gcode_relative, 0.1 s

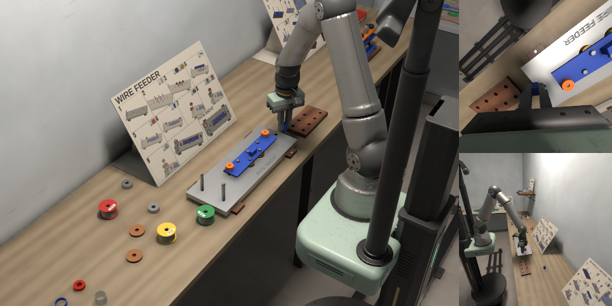R 404 -204 71, 0 0 -100, 52 86 0, 13. Base. Camera -342 1155 1201, 45 -63 -63, -82 -58 0

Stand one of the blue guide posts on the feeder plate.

G91 G1 X4.7 Y2.0 Z-0.1 A0.1 B-0.2 C7.3 S0.0
